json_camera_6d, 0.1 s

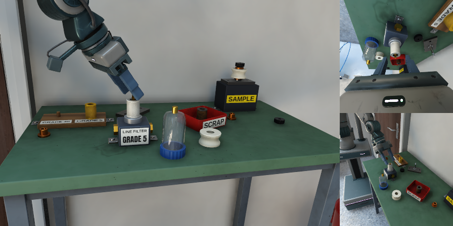R -88 -51 590, 44 68 59, -59 -27 76, 50. Camera 266, 5 -95 -32
{"arm": {"position": [-0.088, -0.051, 0.590], "rotation": [-0.675, 0.683, -0.278, -0.589, -0.273, 0.760], "gripper": 0.050}}

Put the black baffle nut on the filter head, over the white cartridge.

{"arm": {"position": [-0.091, -0.078, 0.605], "rotation": [-0.713, 0.594, -0.371, -0.611, -0.268, 0.745], "gripper": 0.053}}
